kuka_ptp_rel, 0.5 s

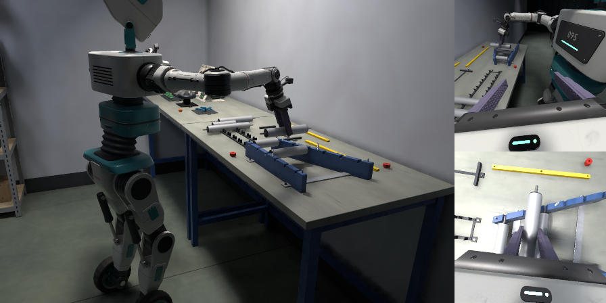R joints 47 93 -45 100 -97 70 30, 456 -559 139, 38 -10 -92, -35 -94 -4, 37. L joints 47 57 -25 113 -45 84 -40, 335 121 305, -25 -88 -40, -96 19 18, 128. Torso joints 386. Base. Camera -734 -1379 523, 68 66 -32, 70 -71 1

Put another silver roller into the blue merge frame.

R: PTP_REL {A1 -3.05, A2 5.21, A3 -5.19, A4 -12.45, A5 8.95, A6 -8.63, A7 -17.24}
R: GRIP(27.2)
